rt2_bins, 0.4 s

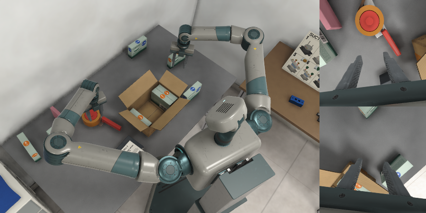R 651 -202 217, -1 0 -100, -62 -78 0, 55. L 560 368 195, 0 0 -100, 7 -100 0, 55. Base. Camera -206 537 1574, 41 -31 -86, -48 -87 8

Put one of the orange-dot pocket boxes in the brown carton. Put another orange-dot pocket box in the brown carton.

0 191 86 126 128 127 76 140 134 197 116 128 128 151 134 128 128 128
